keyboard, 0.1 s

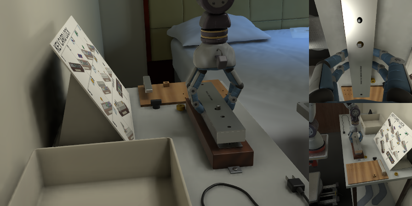R 124 327 832, 0 100 1, -100 0 -9, 51, tips 19 -33 146, 18 34 146, -18 34 146, -18 -34 146. Camera 1205, -2 36 93, 100 5 0

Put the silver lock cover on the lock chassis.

> f4 x15
